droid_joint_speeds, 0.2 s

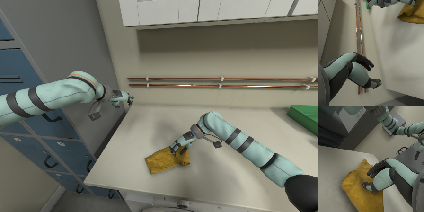R joints 70 29 -48 78 140 -92 -41, 461 32 39, -15 27 -95, -47 83 31, 21, tips 13 23 104, 18 56 105, 3 58 105. L joints 73 94 -44 123 90 -67 18, 524 297 225, 47 34 -81, -67 74 -8, 39, tips 12 -13 105, 18 -65 105, 3 -65 106. Torso joints 214. Base. Head 15 24. Camera 168 24 480, 81 23 -54, 25 -97 -4

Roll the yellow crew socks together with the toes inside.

[-0.07, 0.03, 0.05, 0.03, -0.01, 0.06, -0.03, 0.89, 0.001, -0.005, 0.003, 0.000, -0.010, 0.004, 0.000, -0.014, 0.004, 0.00, 0.00, 0.00, 0.00, 0.00, 0.00, 0.00, 0.51, 0.000, 0.000, 0.000, 0.000, 0.000, 0.000, 0.000, 0.000, 0.000, 0.000, 0.000, 0.000, 0.00, 0.00, 0.00]
